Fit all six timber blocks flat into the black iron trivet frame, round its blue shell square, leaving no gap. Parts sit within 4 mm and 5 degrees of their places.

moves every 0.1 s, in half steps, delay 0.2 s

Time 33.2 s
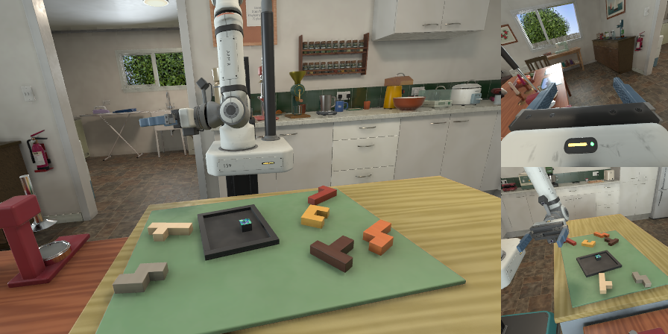C517 R429516427402507516517513598110e485426455

hold
R504502500
R512506500500498498460
R534510498502494496460
R562514497504488492460
R592514495506482488465
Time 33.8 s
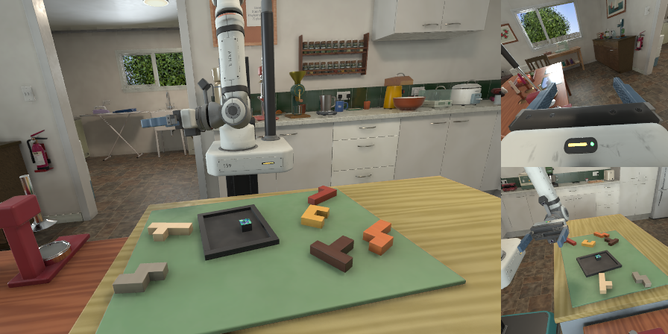C517 R431517427402508515516512598106e486426455

R614514493506478486500
R626514493508476484500
R632514493508474484500
R634514493508474482500
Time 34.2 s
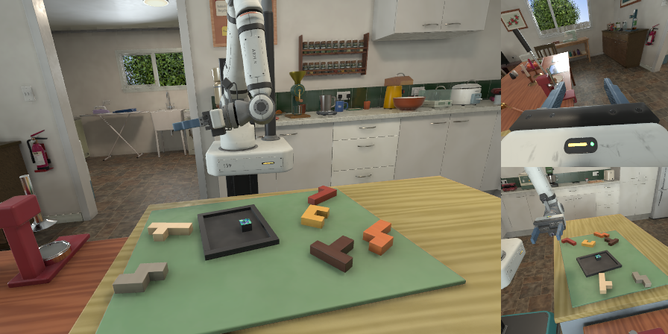C517 R454520425401517501502507600066e499424460

R636514493508474482500
R638514491508474482500
R638516491508474482500
R638518491508474482500
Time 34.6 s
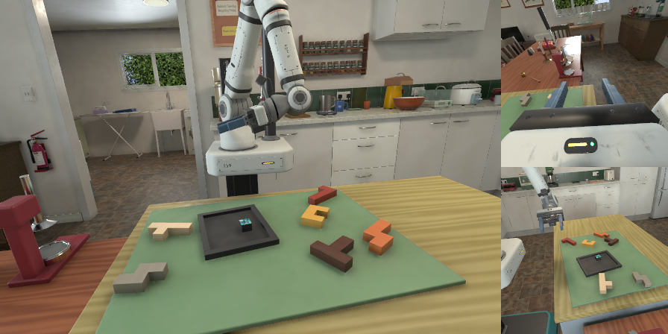C517 R478523424405527486486502599066e508423467

R638520491508474484500
R638522491508474484500
R638524493508474482500
R638528493508474482500
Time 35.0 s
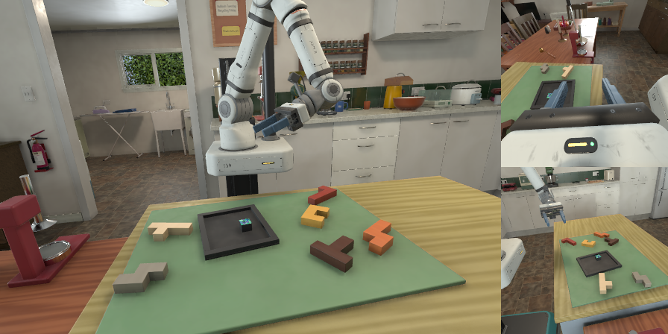C517 R509527423414540469466499594066e521425474

R638532493508474482500
R636540491508476484500
R630550493508476484500
R610560493506480486500
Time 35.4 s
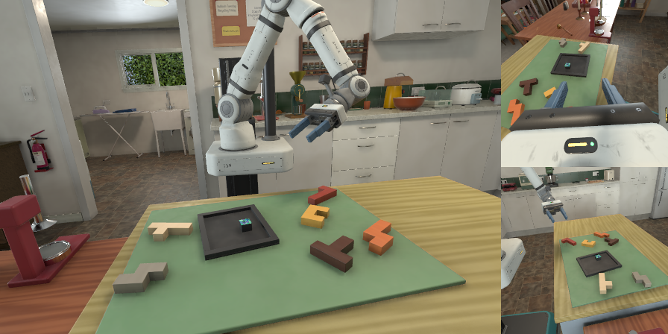C517 R537533422425551458450499587066e531429477

R584564495506484488500
R550556496504490492500
R524540498
R506522498
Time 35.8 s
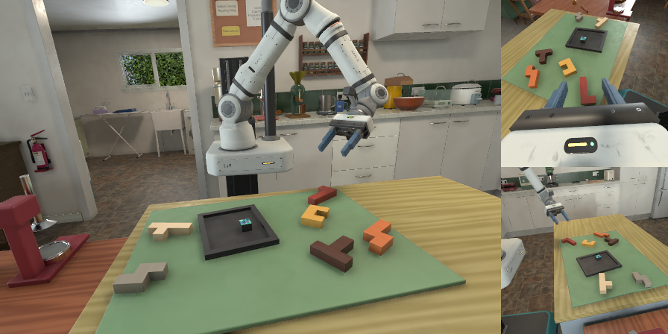C517 R555545421434559452441499581066e542437476

hold
hold
hold
R502500492
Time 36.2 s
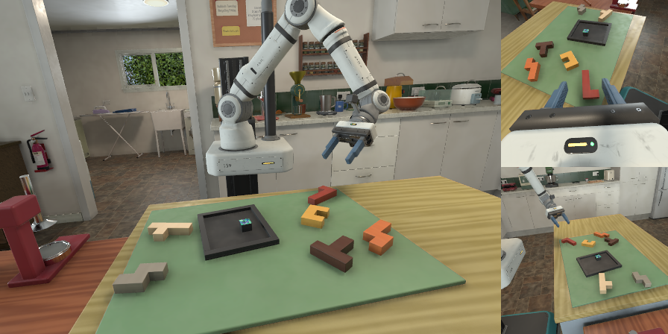C517 R556548421435559452440500580066e543439475

R502500480500498500475
R506500458502498498500
R511500434502500496500
R517502410502500496500
R519504394504500494500
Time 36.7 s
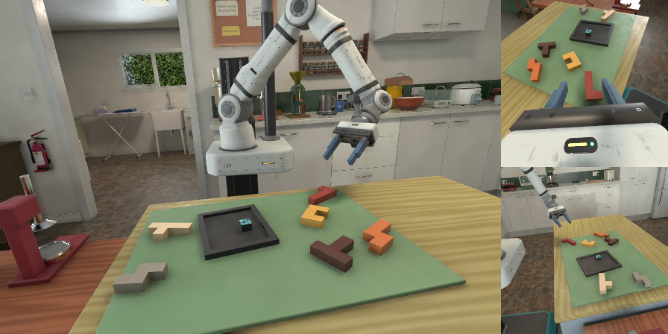C517 R556548417436559452440500580066e543439473

R519508386504498494500
R519512384504498494500
R521518384502498494500
R521524390502498494500
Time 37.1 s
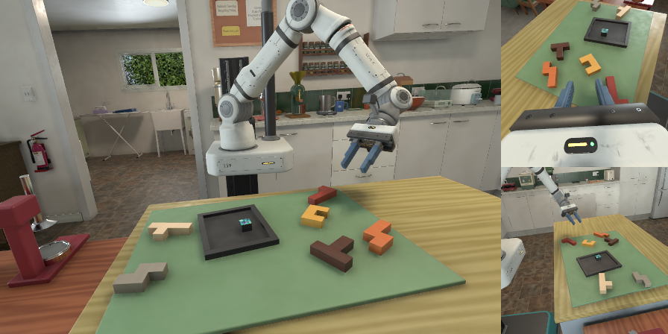C517 R560550394438564454440499580041e543447459

R517534408502498496500
R513540432502498496500
R508536462
R504524484
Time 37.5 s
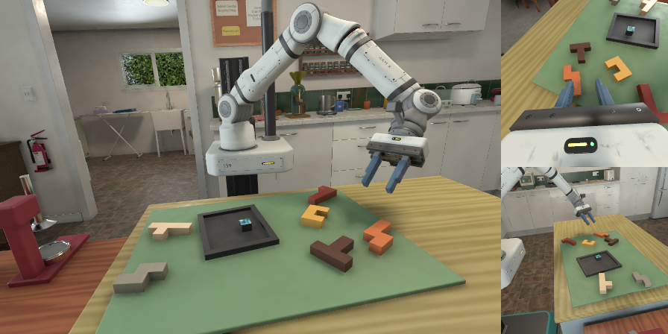C517 R564555373440567455439500580041e545459448

hold
R500504500500500500500
hold
R500500500
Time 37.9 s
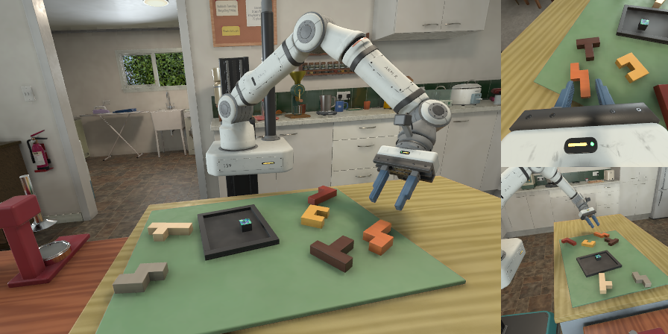C517 R565560370441567455439500579041e546461447

hold
R496502498
R490508494
R482520486
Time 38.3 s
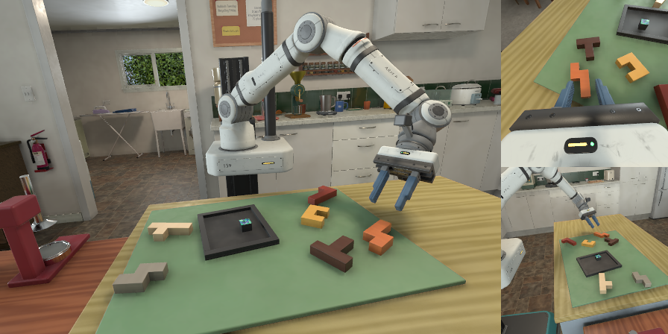C517 R564560369441567455439500579041e546462446

R476532480
R476542480
R482544486500498500491
R492536492
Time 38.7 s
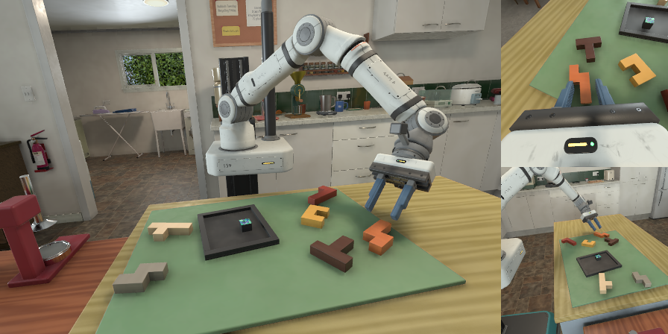C517 R561565366441567455439500579041e545463444

R496522498
R500510500
hold
hold
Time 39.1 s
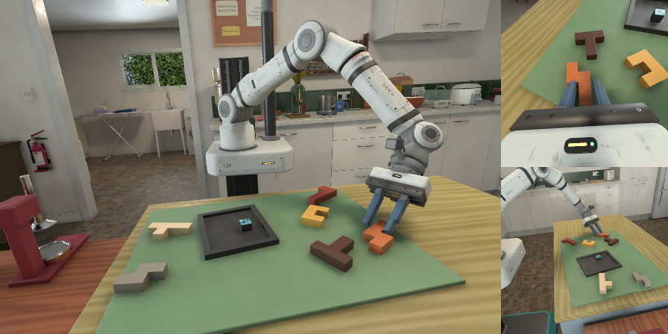C517 R559571365442567455438500579032e545468441

R502498500500500500483
hold
R500500500
hold
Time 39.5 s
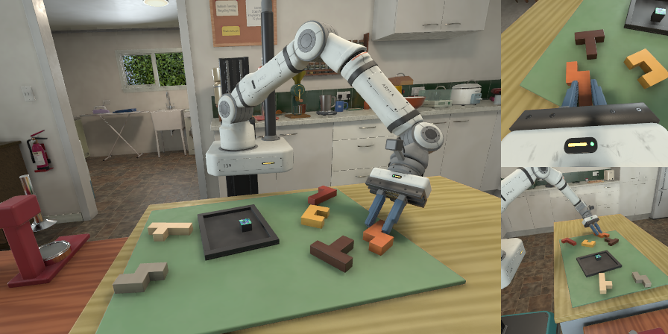C517 R559571365442567455438500579024e546468441

hold
R500500500500500500490
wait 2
R500490500
R496480502500502500500
R478462510500504500500
R454450520500506500500
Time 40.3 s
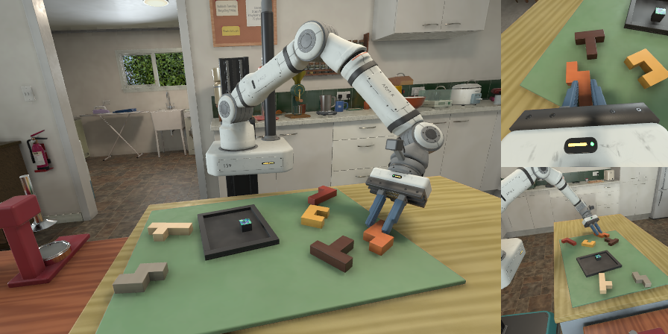C517 R559571365442567455438500579023e545468441

R422448531500510500500
R398458543500514500500
R382470549500518500500
R375480551500518500500
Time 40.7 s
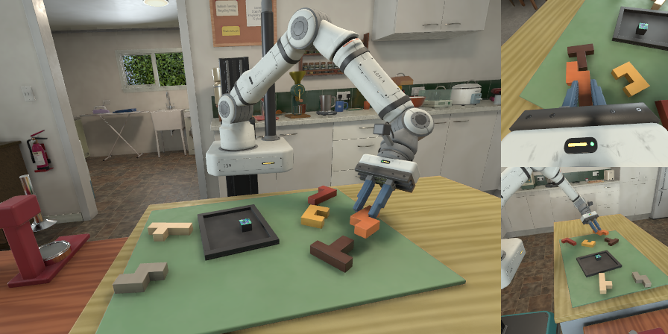C517 R551562368440567457442500581023e540458444

R373488551500518502500
R373494553500518502500
R375498553500518500500
R375502553502518500500
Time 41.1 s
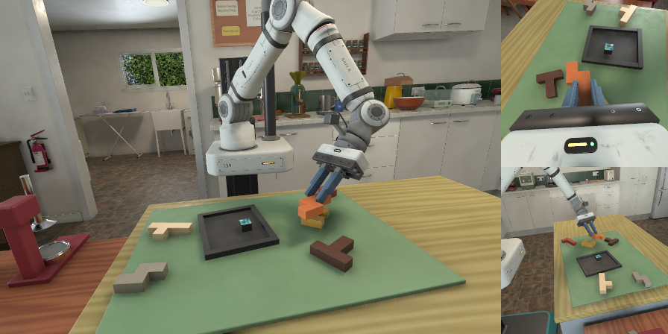C517 R523557380435567465453500588023e525443447

R377510551502518500500
R384518549500518502500
R402526541500514502500
R426532531500510502500
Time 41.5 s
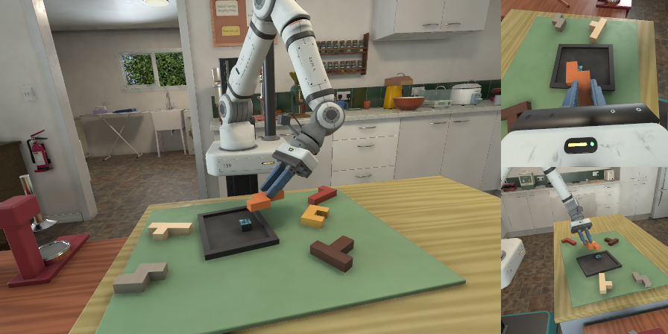C517 R498559390431568474464500593023e514438447

R458532518500506500500
R484526506
hold
hold
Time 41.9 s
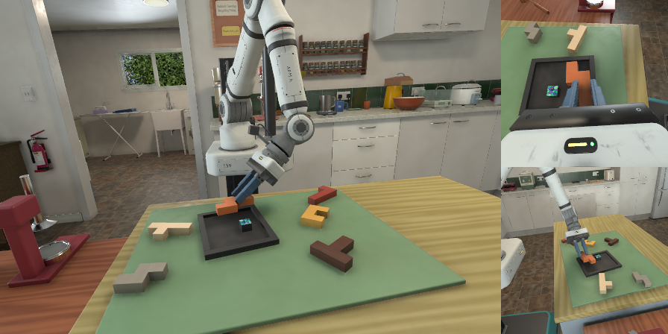C517 R485564396429567478470500595023e511439444

hold
hold
hold
R500502498500502500500
R498504496500504500500
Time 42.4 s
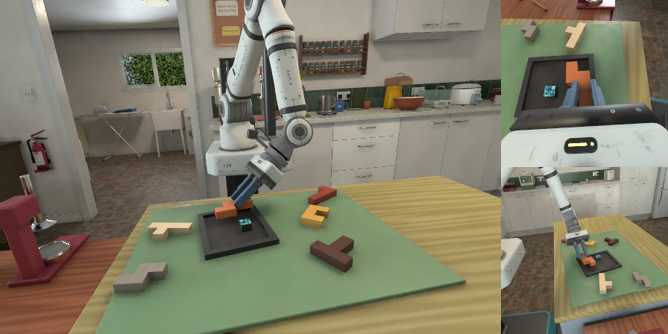C517 R484566396429567478470500595023e511440443

R498506496500504500500
R498506498
R500508500500502500500
R500510500
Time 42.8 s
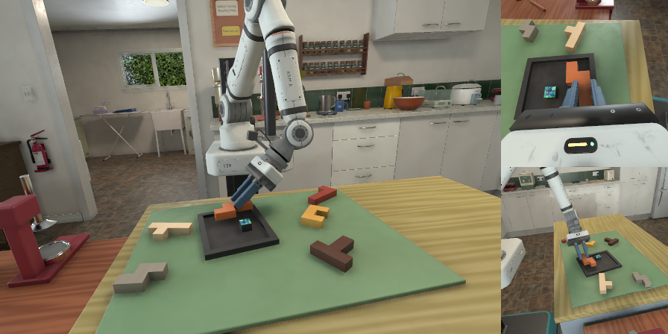C517 R484567395429567480472500596023e511441441

R500512500
R502512502
R502508504
R502506502
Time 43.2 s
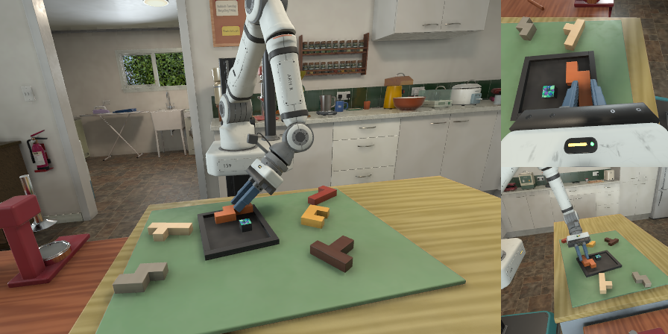C517 R484569395429567480473500596023e512442440

hold
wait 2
R500500500500500500513
hold
hold
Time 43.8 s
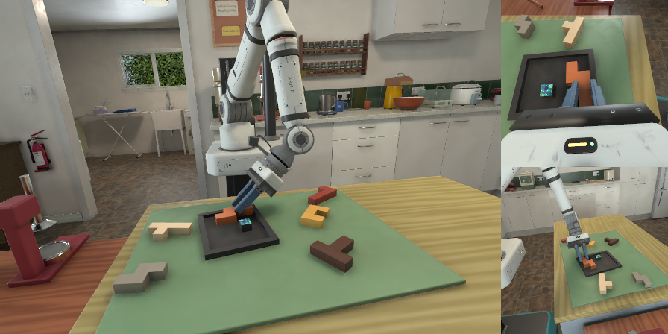C517 R484570395429567480473500596023e512443439

hold
hold
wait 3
R500486502
R500474502
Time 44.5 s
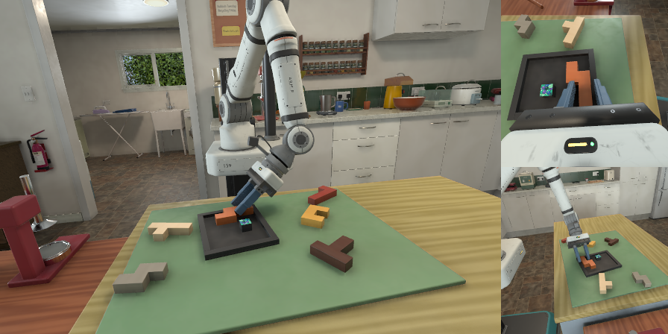C517 R484570395429567480473500596036e512443439

R502470502500502498500
R506476502498506498505
R516478506492520496500
R528478514484538494500
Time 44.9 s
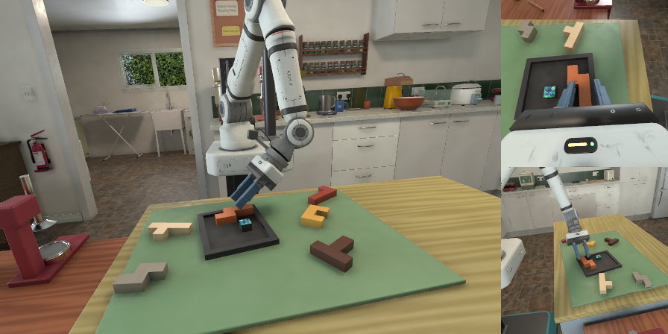C517 R485565396429568481475500597037e511440443

R542478520478554490500
R550482522474564488500
R556486525472568486500
R558490525472570486500
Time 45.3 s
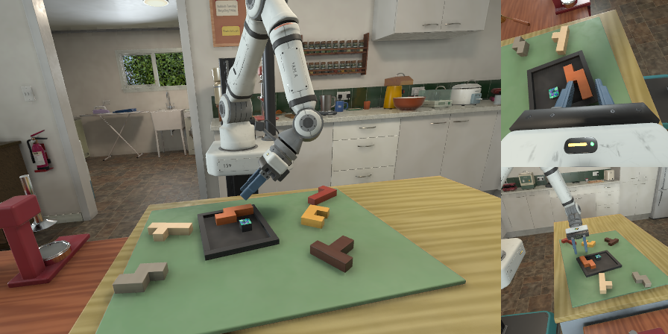C517 R492561399429571496509515598041e513439445

R560494525472570486500
R560496525472572486500
R562498525472572486500
R562498523472570486500
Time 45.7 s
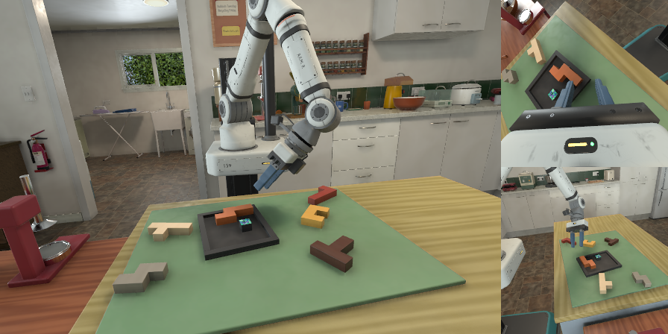C517 R505559404439578514556530577041e514438446

R562500521472570486500
R562500521472570484500
R562500519472570484500
R562502519472570486500
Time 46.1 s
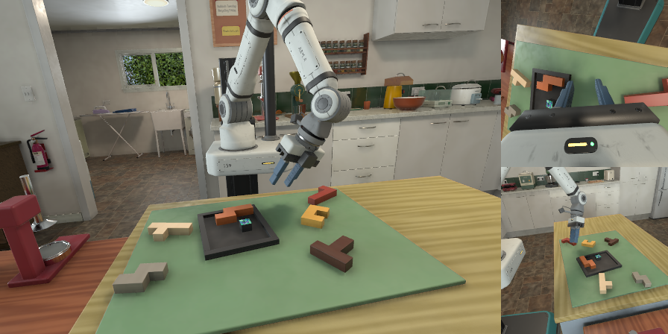C517 R517559408457587523588534534041e514436448

R562502517472570486500
R562502515472570486500
R560502515472570486500
R560504515472570486500
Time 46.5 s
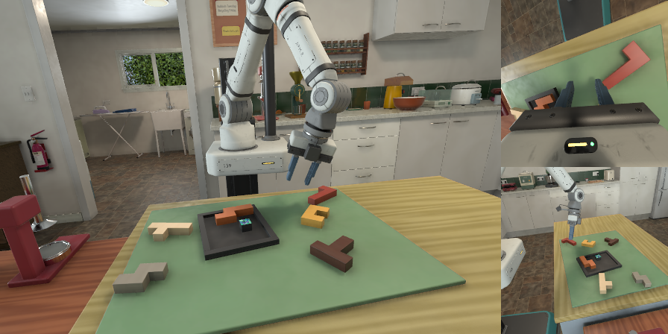C517 R530559412477595521594527481041e513433453

R558504513472566486500
R556504511474564486500
R548504508478554488500
R536506506482544490500
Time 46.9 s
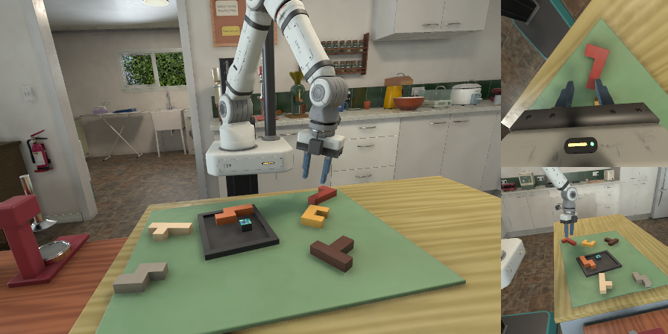C517 R540560414492599511580513441041e513430457

R524506504488530494500
R514504502494516496500
R506502502498506498500
hold
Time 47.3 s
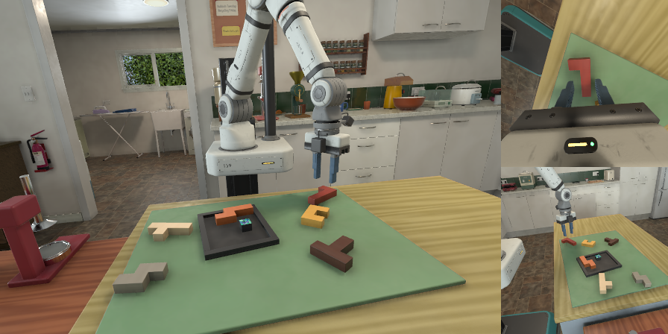C517 R547561415500600501560501420041e514428461

hold
hold
R500504498
R500510500
R500524500
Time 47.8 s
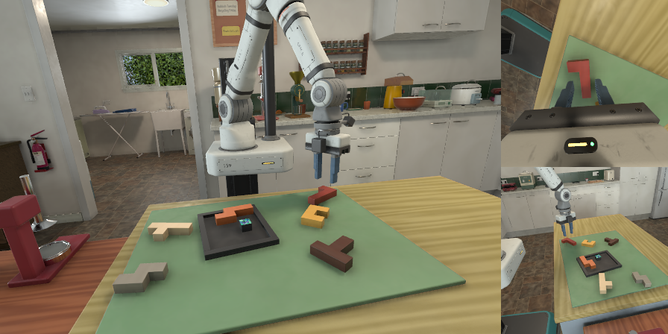C517 R548562415500600500559500419041e515428462

R502536500
R502542500
R502540498500502500491
R500528500
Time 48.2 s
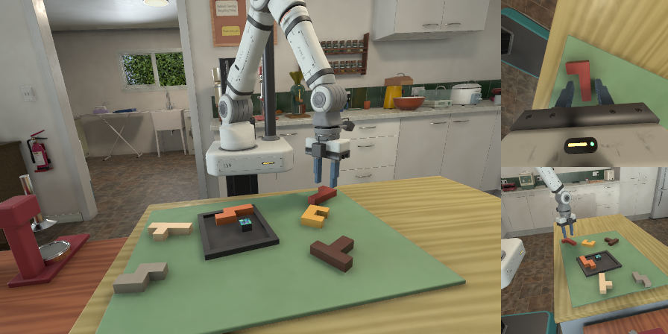C517 R548567415500600500559500419041e517431458

R500518500
hold
hold
hold
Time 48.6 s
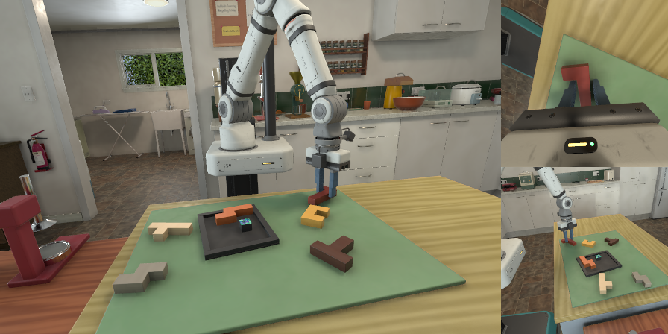C517 R548572415500600500558500419032e519434455

R500500500500498500483
hold
R500500500500500500500
hold
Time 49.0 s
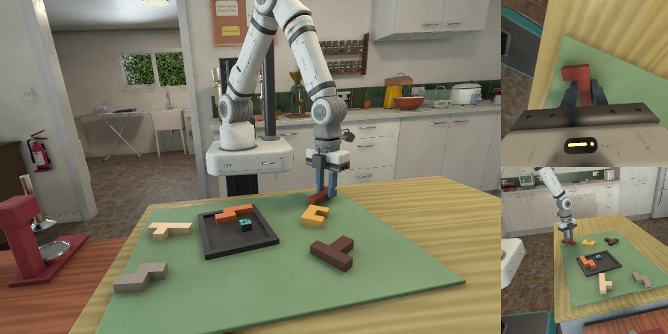C517 R548573415500600500559500419024e519434455

hold
hold
R500492500
R496480498500498500500
R482464490500488500500
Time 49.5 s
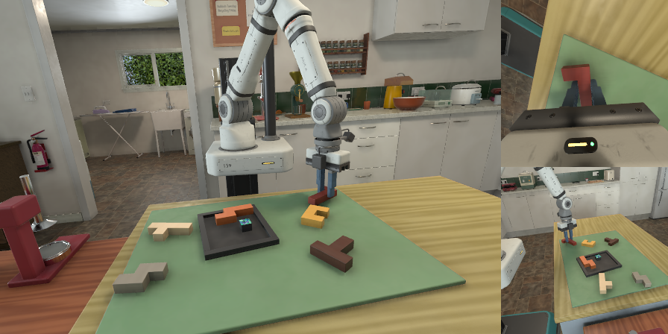C517 R548572415500600501559500419023e519434455

R462454480500476500500
R442458467500464500500
R426466459500454500500
R418476453500448502500
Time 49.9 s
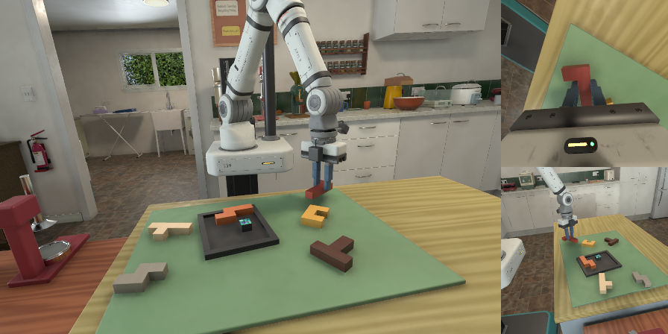C517 R541564411500600500570500429023e512429458

R416482451500446502500
R416490451500446502500
R416492451498446500500
R416496451498446500500
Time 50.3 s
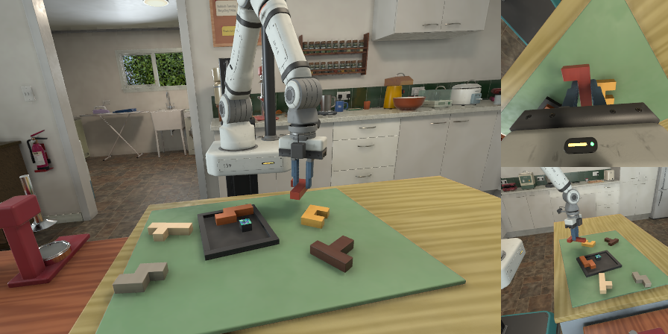C517 R525560402500600501591500459023e503428455

R416498451500446500500
R416504453500446502500
R418506453500446502500
R428512459498452502500
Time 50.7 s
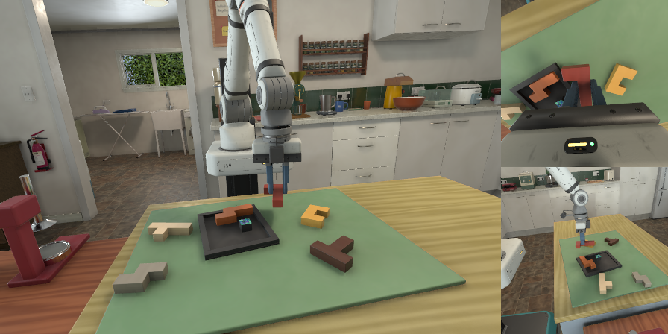C517 R508560392500600501600500496023e495430451

R442518465500462500500
R466522480500478500500
R486520492
R500512500498498502500
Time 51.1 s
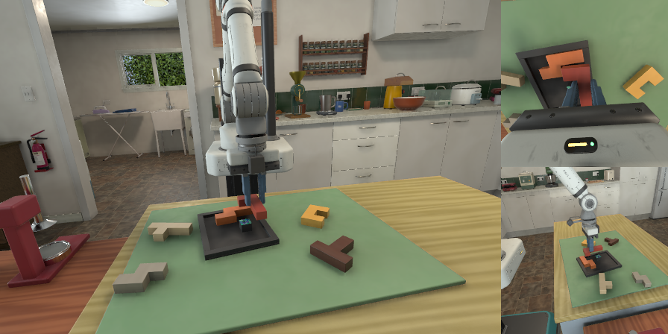C517 R496563385500600501598500522023e490432446

hold
hold
hold
R500498502500498500500
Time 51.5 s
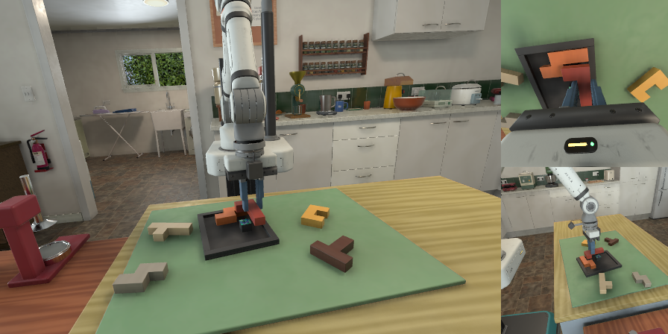C517 R495565385500600500597501523023e490434444

R502498502500496500500
R502500500
R502504500502498500500
R502506500
R502508500
